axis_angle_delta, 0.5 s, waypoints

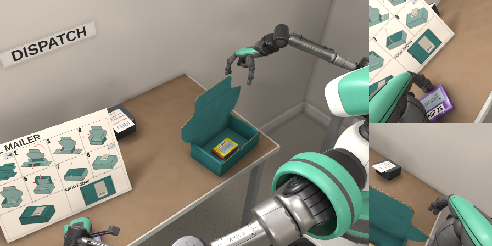R 578 -151 242, -3 26 -97, 99 11 0, 78, tips 15 0 125, 24 93 126, 6 93 126, -10 40 67, -21 40 59. L 481 581 14, 0 -1 -100, -91 42 -1, 72, tips 15 -3 125, 24 -90 126, 7 -89 125, -10 -40 66, -21 -39 60. Base. Camera -189 781 1137, 54 -48 -69, -65 -76 1

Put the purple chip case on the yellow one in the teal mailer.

right position: 0.0 0.0 0.0; gripper: 7.8; thumb: 0.0 0.1 0.0; index: 0.0 0.0 0.0; middle: 0.0 0.0 0.0; ring: 0.0 0.0 0.0; little: 0.1 0.0 -0.1
left position: -0.1 0.0 -0.2; rotation: 0.98 0.12 -0.17 0.2; gripper: 4.8; thumb: 0.0 -0.6 0.0; index: 0.0 0.9 0.0; middle: 0.0 0.9 0.0; ring: 0.0 0.0 0.0; little: 0.0 0.0 0.0
base: 0.0 0.0 0.0
